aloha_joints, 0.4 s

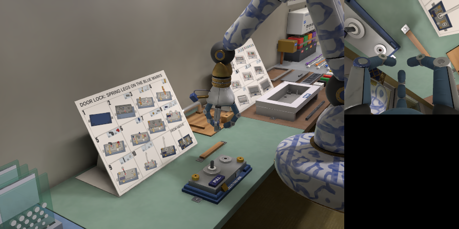R joints 3 16 6 126 -3 37 87, 421 15 938, 1 0 -100, 13 -99 0, 26, tips 0 -21 132, 18 11 132, -18 11 132. Torso joints 549. Base. Camera 68 1091 1426, 41 -84 -36, -90 -43 -2
[0.053, 0.287, 0.103, 2.193, -0.047, 0.651, 1.527, 0.18, 0.000, -0.021, 0.132, 0.018, 0.011, 0.132, -0.018, 0.011, 0.132, 0.549, 0.000, 0.000, 0.000]

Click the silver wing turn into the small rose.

[0.360, 0.380, 0.115, 2.069, -0.068, 0.685, 0.845, 0.19, 0.000, -0.022, 0.132, 0.019, 0.011, 0.132, -0.019, 0.011, 0.132, 0.549, 0.000, 0.000, 0.000]
